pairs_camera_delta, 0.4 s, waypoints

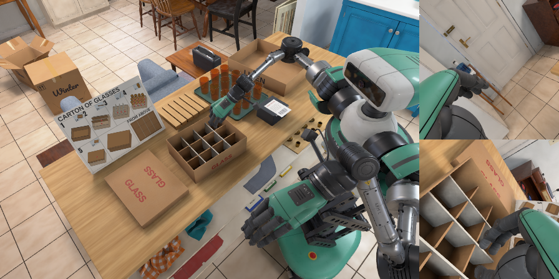R 37 -75 1226, -21 49 85, -75 47 -46, 22, tips 15 28 124, 24 65 126, 6 66 126, -10 40 65, -22 39 57. L 131 182 595, -20 72 67, 90 -13 41, 96, tips 15 12 123, 21 -106 124, 4 -106 125, -13 -107 122, -28 -104 102. Base. Camera 1029, -5 -66 -75

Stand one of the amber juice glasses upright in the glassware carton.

R: position x=+0 y=+0 z=+0 grip=+14 thumb thumb_x=-1 thumb_y=-17 thumb_z=+2 index index_x=-2 index_y=+19 index_z=+2 middle middle_x=-1 middle_y=-15 middle_z=-15 ring ring_x=+0 ring_y=+0 ring_z=+1 little little_x=+0 little_y=+0 little_z=+2 | L: position x=+0 y=+0 z=+0 thumb thumb_x=+0 thumb_y=+0 thumb_z=+0 | base forward=+0 left=+0 turn_left=+0.0
